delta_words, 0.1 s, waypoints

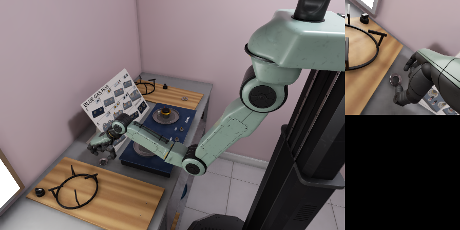R -330 830 749, -1 100 0, -95 -1 32, 33, tips 21 20 134, 21 92 134, 8 53 89, -13 49 80. Base. Camera 865, 1 61 80, 100 -1 0

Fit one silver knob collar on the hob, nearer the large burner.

R down 11 near 2 ccw 1 close 1t500500500i500500500m500500500r500500500 B500500500
